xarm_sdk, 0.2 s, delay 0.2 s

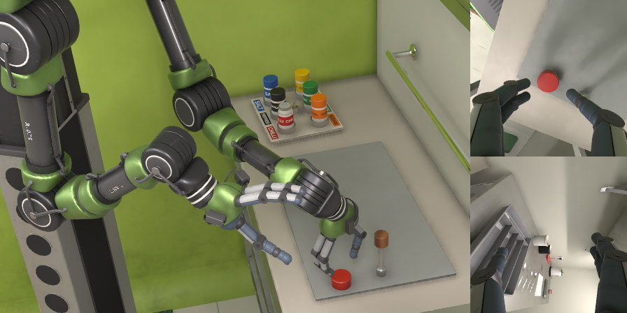R 531 -257 405, 98 -6 -20, 20 -2 98, 126, tips 0 -75 146, 12 74 147, -12 74 147. L 551 27 77, 0 0 -100, 63 78 0, 56, tips 0 37 145, 12 -36 147, -12 -36 146. Base. Camera 836 -1209 1246, -31 76 -57, 95 31 -10
right.set_servo_cartesian([531.5, -257.4, 404.5, 101.8, -0.2, 86.2])
right.set_gripper_position(850)
right.move_thumb(0.0, -74.9, 145.6)
right.move_index(11.5, 73.7, 146.7)
right.move_middle(-11.5, 73.7, 146.7)
left.set_servo_cartesian([551.3, 26.9, 76.5, -179.9, 0.1, 141.0])
left.set_gripper_position(376)
left.move_thumb(0.0, 36.8, 145.4)
left.move_index(11.5, -36.3, 146.7)
left.move_middle(-11.5, -35.9, 146.2)
base.move(0.0, 0.0, 0.0)

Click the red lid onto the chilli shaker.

right.set_servo_cartesian([531.5, -257.4, 404.6, 101.7, -0.2, 86.2])
right.move_index(11.5, 73.6, 146.8)
right.move_middle(-11.5, 73.6, 146.8)
left.set_servo_cartesian([552.3, 27.5, 53.4, -179.9, 0.1, 141.0])
left.set_gripper_position(375)
left.move_thumb(0.0, 36.7, 145.4)
left.move_index(11.5, -36.2, 146.7)
left.move_middle(-11.5, -36.3, 146.2)
base.move(0.1, 0.3, 0.0)
